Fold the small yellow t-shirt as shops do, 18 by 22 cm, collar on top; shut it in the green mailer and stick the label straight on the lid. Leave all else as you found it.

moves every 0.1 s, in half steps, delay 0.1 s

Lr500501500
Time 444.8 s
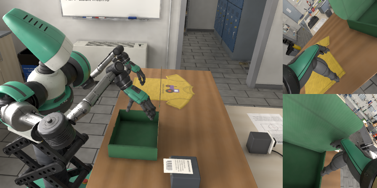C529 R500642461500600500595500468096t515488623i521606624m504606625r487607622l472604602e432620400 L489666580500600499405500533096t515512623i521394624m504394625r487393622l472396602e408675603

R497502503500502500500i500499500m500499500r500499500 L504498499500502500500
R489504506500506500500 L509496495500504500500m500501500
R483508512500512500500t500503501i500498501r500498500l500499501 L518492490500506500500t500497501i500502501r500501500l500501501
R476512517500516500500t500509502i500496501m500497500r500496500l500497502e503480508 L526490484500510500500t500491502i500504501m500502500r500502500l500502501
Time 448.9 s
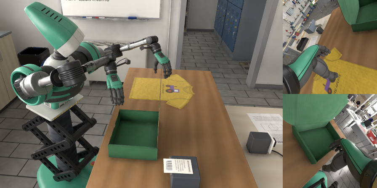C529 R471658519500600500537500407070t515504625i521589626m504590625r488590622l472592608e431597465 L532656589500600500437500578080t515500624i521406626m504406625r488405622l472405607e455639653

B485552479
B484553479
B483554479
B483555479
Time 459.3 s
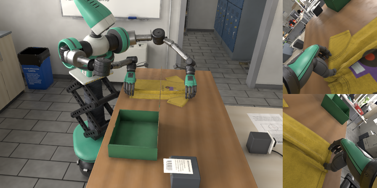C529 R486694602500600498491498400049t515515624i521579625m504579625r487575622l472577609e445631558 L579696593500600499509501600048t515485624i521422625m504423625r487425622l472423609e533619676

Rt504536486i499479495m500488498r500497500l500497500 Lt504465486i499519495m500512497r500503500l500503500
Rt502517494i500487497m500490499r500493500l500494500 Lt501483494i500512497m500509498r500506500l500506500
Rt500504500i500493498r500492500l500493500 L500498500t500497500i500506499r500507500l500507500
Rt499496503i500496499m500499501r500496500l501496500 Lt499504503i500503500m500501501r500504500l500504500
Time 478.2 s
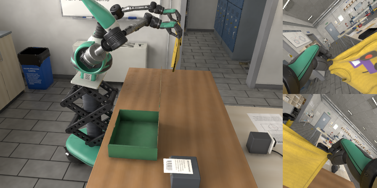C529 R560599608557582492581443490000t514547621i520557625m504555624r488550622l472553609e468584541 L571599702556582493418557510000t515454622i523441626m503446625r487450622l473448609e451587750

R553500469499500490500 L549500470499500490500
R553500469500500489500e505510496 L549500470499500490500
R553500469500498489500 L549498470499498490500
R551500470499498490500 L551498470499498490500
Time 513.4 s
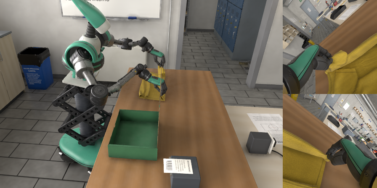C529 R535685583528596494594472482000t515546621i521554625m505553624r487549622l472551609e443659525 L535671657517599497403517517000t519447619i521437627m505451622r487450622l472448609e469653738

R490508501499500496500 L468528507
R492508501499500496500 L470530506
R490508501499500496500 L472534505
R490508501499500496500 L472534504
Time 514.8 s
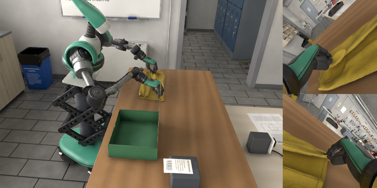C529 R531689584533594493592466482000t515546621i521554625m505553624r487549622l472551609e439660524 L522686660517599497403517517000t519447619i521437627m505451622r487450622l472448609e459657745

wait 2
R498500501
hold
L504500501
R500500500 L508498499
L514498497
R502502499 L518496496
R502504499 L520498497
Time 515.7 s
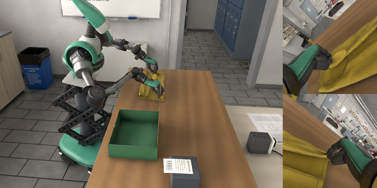C529 R531689584533594493592466482000t515546621i521554625m505553624r487549622l472551609e439660524 L524686659517599497403517517000t519447619i521437627m505451622r487450622l472448609e460657744

R500504500 L522498497e509494497
R500504500501500497500 L520498497499500498500e509494497
R500504500 L516500499
R498506501499500498500 L512508498499500498500
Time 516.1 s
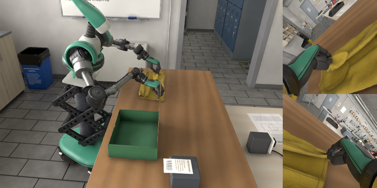C529 R532690584534594493592466482000t515546621i521554625m505553624r487549622l472551609e439661524 L528686659517598497403517517000t519447619i521437627m505451622r487450622l472448609e462656743

R498506501499500496500 L512514498499500496500
R498506501 L508520499499500496500
R500506500499500496500 L504520499499500496500
R500504500 L502516499
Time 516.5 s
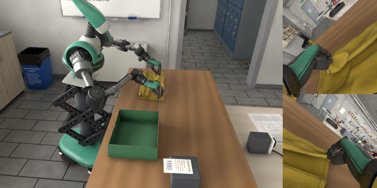C529 R531692584535593493592464482000t515546621i521554625m505553624r487549622l472551609e438661524 L531688658519598497403519517000t519447619i520437627m505451622r487450622l472448609e462658742

L502512499499500498500
L502506499
hold
L500500500
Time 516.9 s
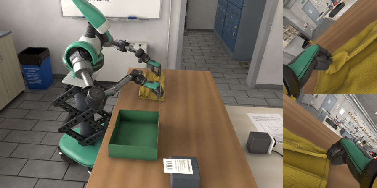C529 R531692584536593492591463482000t515546621i521554625m505553624r487549622l472551609e438662524 L531691658520598496404521517000t519447619i520437627m505451622r487450622l472448609e461659742

hold
L500498500
L502492499
L504484499501500502500
L508474499
L512466498501500504500
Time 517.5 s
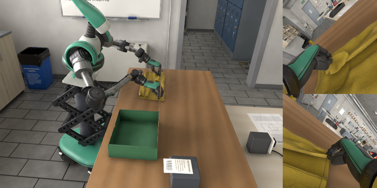C529 R531692584536593492591463482000t515546621i521554625m505553624r487549622l472551609e438662524 L532690658520598496404520517000t519447619i520437627m505451622r487450622l472448609e462658742

L518460498502500506500
L524458496500500506500
L528460495500500506500
L530464496500500506500
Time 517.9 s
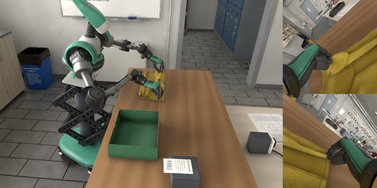C529 R531692584537593492591463482000t515546621i521554625m505553624r487549622l472551609e438662524 L535682658516599497403517517000t519447619i520437627m505451622r487450622l472448609e466656739

L534468494500500506500
L538472493502500506500
L543474489502500506500
L545478489500500506500
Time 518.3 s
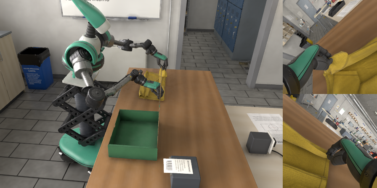C529 R531692584536593492591463482000t515546621i521554625m505553624r487549622l472551609e438662524 L542676656512599498402512517000t519447619i520437627m505451622r487450622l472448609e472654734

L547482490499500504500
L547486490501500504500e527482469
L547494490502500506500
L547504490500500506500
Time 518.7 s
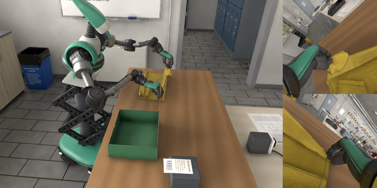C529 R532692584536593492591463482000t515546621i521554625m505553624r487549622l472551609e438662524 L552672654508600499402508518000t519447619i520437627m505451622r487450622l472448609e478652727

L545514491500500506500
L546518492501500504500
L544522491501500504500
L542526492501500504500
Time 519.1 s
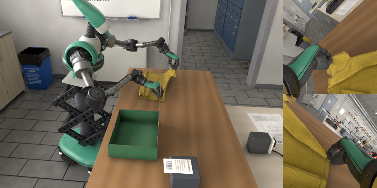C529 R532692584536593492591463482000t515546621i521554625m505553624r487549622l472551609e438662524 L561675652503600500402503518000t519447619i520437627m505451622r487450622l472448609e482650719

L538528493499500504500
L532532495
L526532495
L520530497
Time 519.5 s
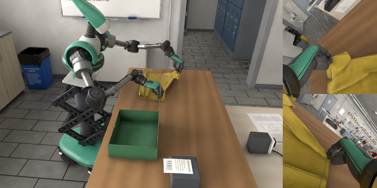C529 R532692584536593492591463482000t515546621i521554625m505553624r487549622l472551609e438662524 L569680650499600500402499518000t519447619i520437627m505451622r487450622l472448609e485650713

L515524499
L508518499
hold
L502502499
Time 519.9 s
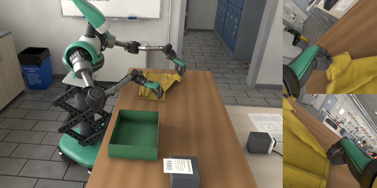C529 R532692584536593492591463482000t515546621i521554625m505553624r487549622l472551609e438662524 L573686650500600500402500518000t519447619i520437627m505451622r487450622l472448609e485651710

hold
L500498500
hold
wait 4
L496494501
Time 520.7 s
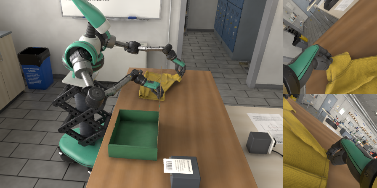C529 R532692584536593492591463482000t515546621i521554625m505553624r487549622l472551609e438662524 L573686650500600500402500518000t519447619i520437627m505451622r487450622l472448609e485652710

L492486503
L487480505501500497500
L480476505
L475472507499500496500
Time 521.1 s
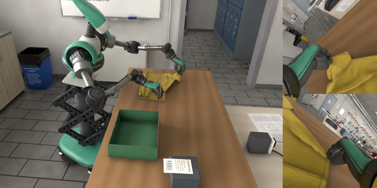C529 R532692584536593492591463482000t515546621i521554625m505553624r487549622l472551609e438662524 L571683650501600500402501518000t519447619i520437627m505451622r487450622l472448609e485651712

L471470508
L467474509499500496500e490496533
L465478508499500496500
L462482511501500496500
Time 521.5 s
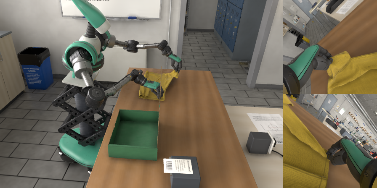C529 R531692584536593492591463482000t515546621i521554625m505553624r487549622l472551609e438662524 L565678652504600499402504518000t519447619i520437627m505451622r487450622l472448609e483651717

L458484513500500494500
L456488513500500494500
L456490513498500494500
L457496511498500494500
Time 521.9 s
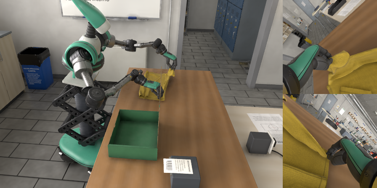C529 R532692584537593492591463482000t515546621i521554625m505553624r487549622l472551609e438662524 L556675655509600499402509518000t519447619i520437627m505451622r487450622l472448609e479652725

L459500510499500492500
L459508510499500492500
L460514512499500492500
L459522510499500492500
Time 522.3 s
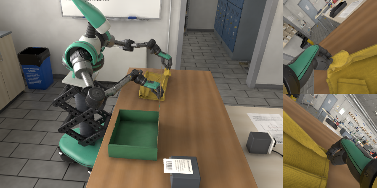C529 R532692584536593492591463482000t515546621i521554625m505553624r487549622l472551609e438662524 L548676657514599498403515517000t519447619i520437627m505451622r487450622l472448609e474654732

L461524509499500490500
L463526509497502492500
L465526508497502492500
L467530509499500492500e471500527
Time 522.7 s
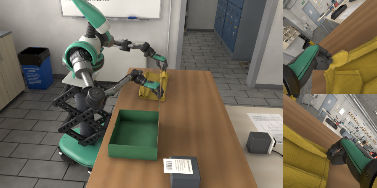C529 R531692584536593492591463482000t515546621i521554625m505553624r487549622l472551609e438662524 L540681659520598496404521517000t519447619i520437627m505451622r487450622l472448609e467656738

L469530509500500494500
L475528507501500496500
L479526505499500496500
L484522503499500496500
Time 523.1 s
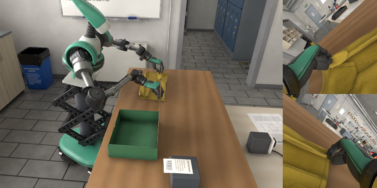C529 R531692584536593492591463482000t515546621i521554625m505553624r487549622l472551609e438662524 L535686660525597496405526517000t519447619i520437627m505451622r487450622l472448609e461657743

L488516502
hold
hold
L500500500499500498500
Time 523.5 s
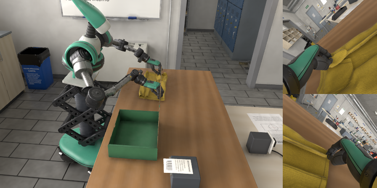C529 R531692584537593492591463482000t515546621i521554625m505553624r487549622l472551609e438662524 L533689661526596495405527517000t519447619i520437627m505451622r487450622l472448609e459658745

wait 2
L500498500
hold
R497500499 L498502501
R496502499 L496506501
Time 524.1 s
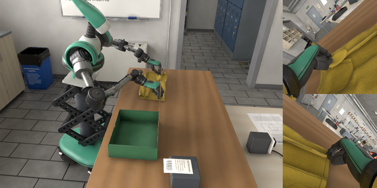C529 R531692584536593492591463482000t515546621i521554625m505553624r487549622l472551609e438662524 L533689661527596495405528517000t519447619i520437627m505451622r487450622l472448609e458658745

R494502500 L492508501
R492502501e497494497 L492510501499500498500
R492502501e496492495 L490510501
R492500501t506532480 L490506501501500497500t502475483
